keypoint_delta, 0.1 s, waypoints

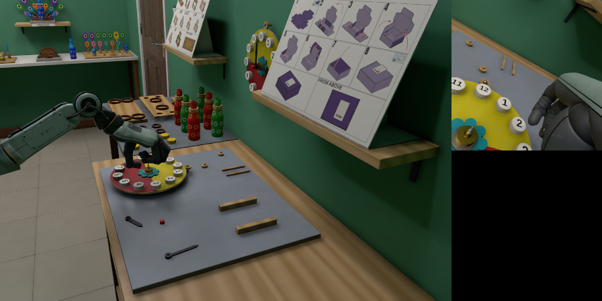R -226 511 991, 12 99 5, 98 -13 12, 28, tips 22 21 132, 22 84 131, 8 52 89, -14 48 80. Base. Camera 610, 1 42 91, 100 -2 0

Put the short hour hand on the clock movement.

R522518423501497490468505506t500511497i500493500m500500500r500500500
